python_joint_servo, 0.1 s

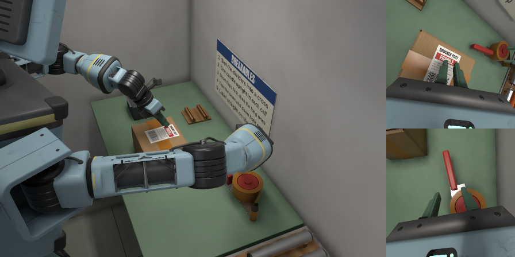R joints 105 38 -123 58 -39 54 -79, 602 -300 909, 10 46 -88, 97 -22 -1, 50. L joints 94 20 -92 92 61 -61 -108, 551 -5 963, 41 -29 -87, -16 -96 25, 14. Torso joints 491. Base. Camera -127 -828 1794, 55 55 -63, 71 -71 1
right.servo_j([1.836, 0.667, -2.153, 1.007, -0.687, 0.948, -1.376])
right.gripper.move(0.050)
left.servo_j([1.646, 0.347, -1.611, 1.599, 1.061, -1.073, -1.880])
left.gripper.move(0.014)
torso.move(0.491)
base.move(0.000, 0.000, 0.000)

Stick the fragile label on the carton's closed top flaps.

right.servo_j([1.836, 0.667, -2.153, 1.008, -0.687, 0.947, -1.376])
left.servo_j([1.700, 0.241, -1.644, 1.428, 1.198, -1.147, -2.153])
